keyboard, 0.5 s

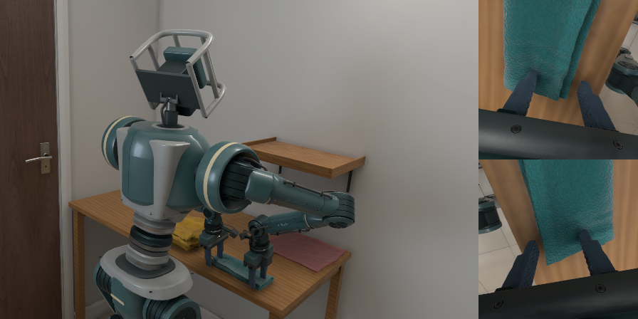R 126 724 1222, 7 99 11, 62 -12 78, 52. L -31 728 1349, 8 99 11, -62 14 -78, 52. Base. Camera 754, 2 24 97, 100 -8 0

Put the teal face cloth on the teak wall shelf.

R> d1 f2 w1 L> d1 f4 w1
